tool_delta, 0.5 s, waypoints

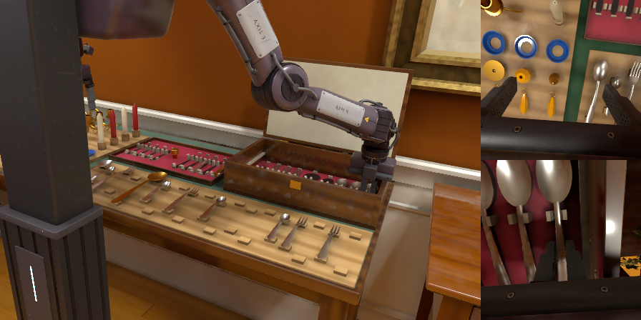R 376 461 972, 5 99 11, 90 0 -45, 11. L -495 290 1198, 2 99 15, 91 5 -41, 110. Base. Camera 495, 2 36 93, 100 -5 0

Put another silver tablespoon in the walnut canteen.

R499500506500500500515 L500500500500500500500 B500500500
